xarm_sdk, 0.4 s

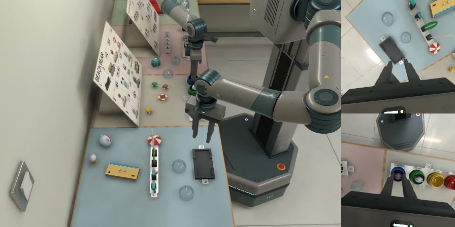R 378 -105 45, 0 0 -100, 32 95 0, 27. L 534 320 127, 0 0 -100, 69 -73 0, 42. Base. Camera 928 1011 1061, -25 -65 -72, -93 36 1
right.set_servo_cartesian([377.8, -105.3, 44.9, 179.8, 0.0, 161.2])
right.set_gripper_position(179)
left.set_servo_cartesian([533.9, 320.0, 127.1, 179.8, 0.2, 43.4])
left.set_gripper_position(280)
base.move(0.0, 0.0, 0.0)

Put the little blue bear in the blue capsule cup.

right.set_servo_cartesian([377.4, -105.2, 45.3, 179.8, 0.0, 161.3])
right.set_gripper_position(279)
left.set_servo_cartesian([533.9, 320.2, 126.9, 179.9, 0.2, 43.4])
